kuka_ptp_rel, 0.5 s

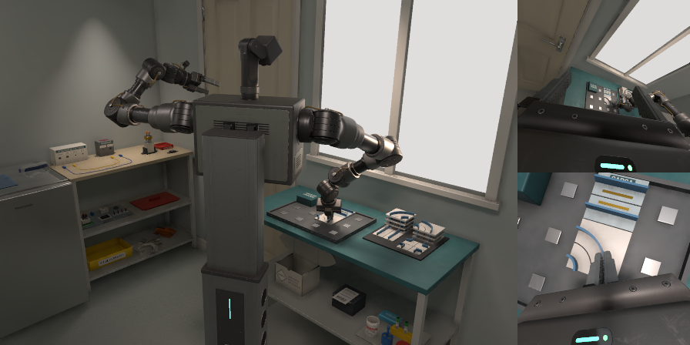R joints 66 37 -119 106 -25 -58 -48, 498 -240 860, 56 -1 -83, 3 -100 3, 4. L joints 64 75 -16 120 -64 18 -54, 499 344 1432, 64 -68 -36, -55 -73 41, 110. Torso joints 893. Base. Camera -1347 -480 1690, 90 29 -32, 31 -95 0

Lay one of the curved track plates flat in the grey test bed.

R: PTP_REL {A1 0.66, A2 0.75, A3 0.85, A4 1.63, A5 -2.21, A6 -0.48, A7 1.25}
R: GRIP(15.2)
L: PTP_REL {A1 -0.16, A2 0.19, A3 0.16, A4 0.18, A5 0.16, A6 0.08, A7 0.13}
